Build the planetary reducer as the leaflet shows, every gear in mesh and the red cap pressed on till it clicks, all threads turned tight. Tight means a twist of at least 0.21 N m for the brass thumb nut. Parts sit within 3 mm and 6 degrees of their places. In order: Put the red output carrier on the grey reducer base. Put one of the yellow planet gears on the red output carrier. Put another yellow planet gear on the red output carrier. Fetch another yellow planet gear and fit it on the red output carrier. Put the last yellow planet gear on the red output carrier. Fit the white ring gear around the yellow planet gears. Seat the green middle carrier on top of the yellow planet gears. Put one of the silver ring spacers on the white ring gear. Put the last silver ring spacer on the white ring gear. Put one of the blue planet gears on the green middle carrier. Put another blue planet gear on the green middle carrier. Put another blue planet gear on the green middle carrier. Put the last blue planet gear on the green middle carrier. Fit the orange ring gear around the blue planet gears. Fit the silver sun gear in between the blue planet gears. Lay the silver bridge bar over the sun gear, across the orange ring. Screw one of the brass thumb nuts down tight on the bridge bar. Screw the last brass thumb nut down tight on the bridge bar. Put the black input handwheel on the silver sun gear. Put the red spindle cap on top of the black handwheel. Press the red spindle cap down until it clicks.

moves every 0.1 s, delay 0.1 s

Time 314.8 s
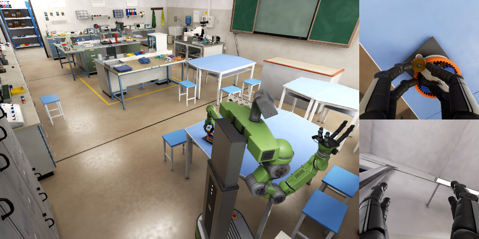C531 R693635450493401490404509472126t518426647i518574647m482574647r482426647e647755449 L575786664500600500600500495025t519520647i518479646m482489643r482511644e597729590

Lt500496499i500504499m500497501r500504501
L499499500t500499500i500502500m500501500r500499500
L499500501500499500500t500501500i500500499m500503499r500497499
L499500500500497500500i500499500m500501499r500498499
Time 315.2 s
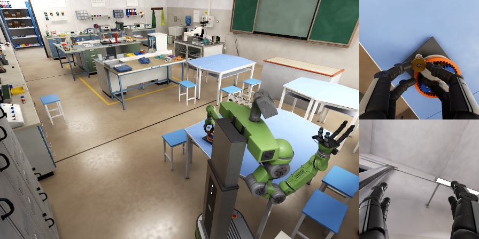C531 R693635449493401490404509472126t518426647i518574647m482574647r482426647e647755449 L575786664500600500600500495026t519520647i518478647m482486645r482514645e597729590

L500499500500493500500t500501499i500498499m500499499r500501499
L503499500500475500500t500502500i500497500m500497500r500503500
L507499501500456500500t500505499i500494500m500492501r500508501
L508500501500445500500i500496501m500490502r500510502
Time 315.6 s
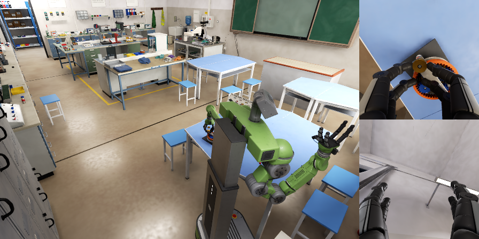C531 R693635450493401490404509472126t518426647i518574647m482574647r482426647e647755449 L575786664500600499599500511030t519523647i518477646m482487644r482513644e597730591

L507499503500443501500i500498500m500490502r500509502
L506499505500443501500m500493502r500507502
L505499507500443500500t500499500
L503499507500443500500t500499500m500497500
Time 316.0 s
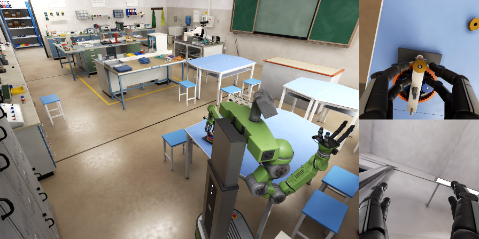C531 R693635449493401490404509472126t518426647i518574647m482574647r482426647e647755449 L578786666500600499560501580038t519527646i518473647m482476646r482524646e598734592

L501499507500444500500m500498500
L500499508500444500500r500501500
L498499508500443501500
L496499507500443501500
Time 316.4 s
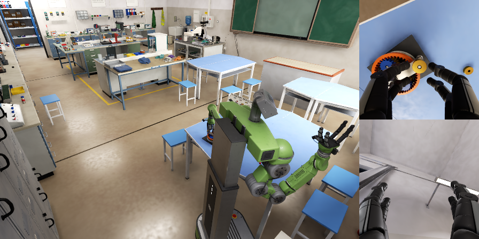C531 R693635449493401490404509472126t518426647i518574647m482574647r482426647e647755449 L579786669500600499482501598037t519526646i518473646m482474646r482526647e597737596

L495499506501443501500
L493499505501443500500
L492499503500443500500
L491499501500443500500
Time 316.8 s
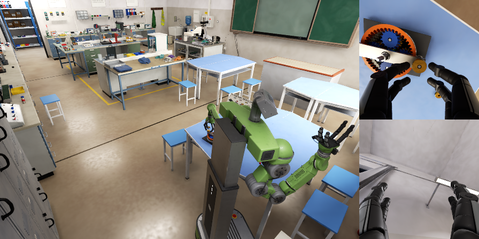C531 R693635449493401490404509472126t518426647i518574647m482574647r482426647e647755449 L577786673500600500415500553037t519526646i518473646m482474646r482526647e596740600

L491499500500444501500
L491499498500444500500
L491499496500443500500
L492499495500443500500
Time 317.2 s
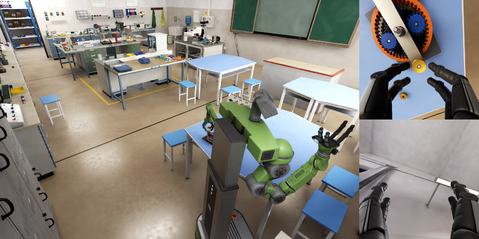C531 R693635449493401490404509472126t518426647i518574647m482574647r482426647e647755449 L573786673500600499404500474037t519526646i518473646m482474646r482526647e594742601

L493499493500443501500
L495499492500444501500
L497499491500444500500
L498499491500443500500
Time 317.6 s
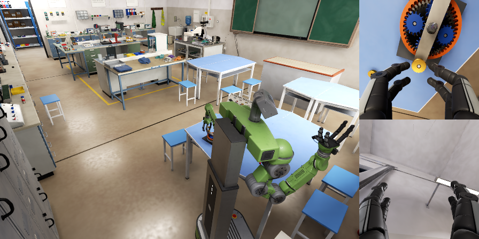C531 R693635449493401490404509472126t518426647i518574647m482574647r482426647e647755449 L571786671500600499454499411037t519526646i518473646m482474646r482526647e593746600

L499500490500443500500
L501500490500443500500
L503499491500443500500
L505499492500444500500
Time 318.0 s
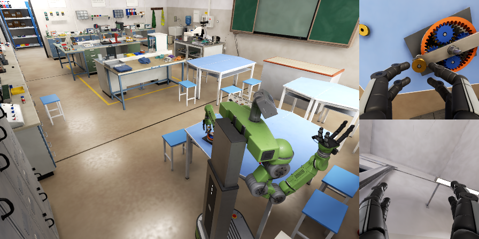C531 R693635449493401490404509472126t518426647i518574647m482574647r482426647e647755449 L570786667500600500535500406037t519526646i518473646m482474646r482526647e593750598

L506499493500448500500
L504499496500466500500
hold
hold
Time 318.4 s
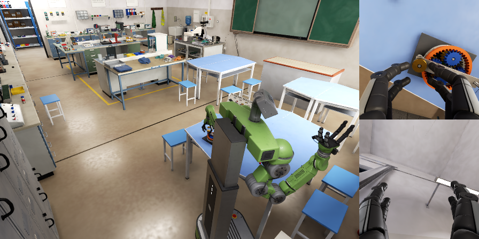C531 R693635449493401490404509472126t518426647i518574647m482574647r482426647e647755449 L572786665500600500587500451037t519526646i518473646m482474646r482526647e594752596

hold
Lt500498500i500502500m500502500r500497500
L500499499500501500500t500495500i500505500m500504500r500495500
L500499499500502500500m500504500r500495500
L499499499500503500500t500495500i500505500m500504500r500495500
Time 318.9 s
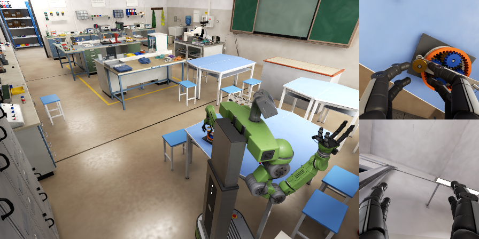C531 R693635449493401490404509472126t518426647i518574647m482574647r482426647e647755449 L572786665500600500588500452033t519524646i518475646m482475646r482524647e594752596

L499499499500504500500t500496500i500505500m500504500r500496500
L498499500500508500500t500499500m500504500r500497500
L496499502500527500500t500491497i500513496m500512496r500487496
L495499504500547500500t500482493i500525489m500524490r500475489
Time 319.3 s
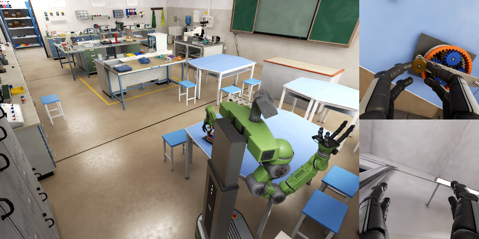C531 R693635449493401490404509472126t518426647i518574647m482574647r482426647e647755449 L572786665500600500584500445025t519521647i518479647m482480646r482519647e594751596

L495499506500558500500t500479490i500528486m500525487r500474486
L496499507500559500500t500483493i500524489m500512494r500488493
L498499508501559499500t500485495i500521492m500507498r500494498
L500499508501560499500t499487496i500518494m500503500r500497500
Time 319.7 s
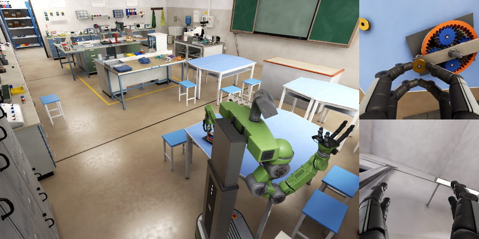C531 R693635450493401490404509472126t518426647i518574647m482574647r482426647e647755449 L570786668500600499523499403022t519519646i518481646m482494641r482505641e593748598

L502499508500560500500t499488496i500516494m500502500r500498500
L504499507500559500500t499491497i500513496m500499501r500500501
L506499506501559500500t500493498i500510497m500497501r500503501
L507499504501559500500t500495499i500508498m500495502r500505502
